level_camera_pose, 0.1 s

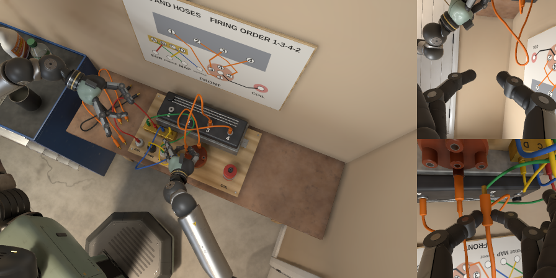R -89 1108 301, 9 60 79, -99 -3 13, 7, tips 0 -13 143, 23 78 145, 0 12 145, -23 84 143. L -261 863 371, 84 42 -34, 37 1 93, 27, tips 0 23 145, 23 -100 132, 0 -22 146, -23 -102 130. Base. Camera 1309, 0 96 29, 100 0 0
R478777325509560579401497513007t500500500i500500500m500500500r500500500 L435716343584542466537501593027t500500500i500500500m500500500r500500500 B500500500

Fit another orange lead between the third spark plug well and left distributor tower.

R478780326509559580401498513000t500537474m500448451r500505497 Li500496497m500499500
